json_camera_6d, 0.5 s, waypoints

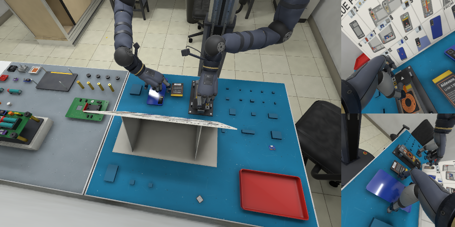R -65 -123 790, 4 50 87, 99 10 -10, 94, tips 15 -8 124, 24 101 126, 6 101 126, -10 41 65, -21 40 59. L 124 -59 704, -1 48 88, 16 -87 47, 30, tips 16 -16 107, 16 -78 107, 6 -44 74, -10 -40 66, -21 -39 60. Base. Camera 649, -5 -49 -87
{"right": {"position": [-0.065, -0.123, 0.790], "rotation": [0.135, -0.861, 0.490, 0.990, 0.098, -0.101], "gripper": 0.094, "thumb": [0.015, -0.008, 0.124], "index": [0.024, 0.101, 0.126], "middle": [0.006, 0.101, 0.126], "ring": [-0.010, 0.041, 0.065], "little": [-0.021, 0.040, 0.059]}, "left": {"position": [0.124, -0.059, 0.704], "rotation": [-0.987, -0.145, 0.071, 0.161, -0.867, 0.471], "gripper": 0.030, "thumb": [0.016, -0.016, 0.107], "index": [0.016, -0.078, 0.107], "middle": [0.006, -0.044, 0.074], "ring": [-0.010, -0.040, 0.066], "little": [-0.021, -0.039, 0.060]}, "base": [0.000, 0.000, 0.000]}

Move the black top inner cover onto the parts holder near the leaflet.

{"right": {"position": [-0.070, -0.132, 0.775], "rotation": [0.191, -0.858, 0.478, 0.981, 0.146, -0.129], "gripper": 0.094, "thumb": [0.015, -0.009, 0.124], "index": [0.024, 0.102, 0.125], "middle": [0.006, 0.101, 0.126], "ring": [-0.010, 0.041, 0.066], "little": [-0.021, 0.039, 0.060]}, "left": {"position": [0.124, -0.052, 0.718], "rotation": [-0.986, -0.151, 0.074, 0.168, -0.866, 0.471], "gripper": 0.030, "thumb": [0.016, -0.016, 0.106], "index": [0.016, -0.079, 0.108], "middle": [0.006, -0.044, 0.074], "ring": [-0.010, -0.040, 0.067], "little": [-0.021, -0.039, 0.060]}, "base": [0.000, 0.000, -0.001]}
